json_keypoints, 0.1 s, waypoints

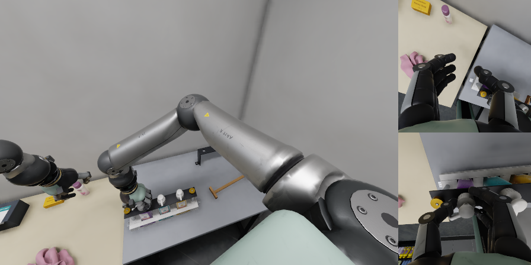R 497 32 994, 0 0 -100, -24 -97 1, 29, tips 0 -22 145, 23 16 145, 0 25 147, -23 16 145. L 628 208 1118, 37 -2 -93, 11 -99 7, 35, tips 0 28 144, 23 -25 147, 0 -25 146, -23 -25 146. Base. Camera 128 -42 1659, 64 -39 -66, -52 -86 0
{"right": {"points": [497.1, 32.3, 1113.9, 502.7, 55.7, 993.7, 491.0, 7.7, 994.0], "thumb": [0.0, -21.7, 144.8], "index": [23.0, 16.1, 145.0], "middle": [0.0, 25.3, 146.7], "ring": [-23.0, 15.9, 145.3]}, "left": {"points": [584.1, 211.1, 1230.0, 631.1, 180.9, 1120.3, 625.0, 235.6, 1116.5], "thumb": [0.0, 27.6, 144.5], "index": [23.0, -25.3, 146.6], "middle": [0.0, -25.2, 146.2], "ring": [-23.0, -25.1, 146.5]}, "base": [0.0, 0.0, 0.000]}

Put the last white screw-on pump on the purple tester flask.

{"right": {"points": [497.8, 29.2, 1111.9, 511.0, 39.5, 991.9, 484.0, 18.5, 992.0], "thumb": [0.0, -13.6, 142.7], "index": [23.0, 15.4, 145.3], "middle": [0.0, 13.5, 143.8], "ring": [-23.0, 15.5, 145.5]}, "left": {"points": [584.4, 211.2, 1230.3, 631.4, 181.0, 1120.6, 625.2, 235.8, 1116.8], "thumb": [0.0, 27.3, 144.4], "index": [23.0, -25.4, 146.5], "middle": [0.0, -25.2, 146.3], "ring": [-23.0, -25.2, 146.4]}}
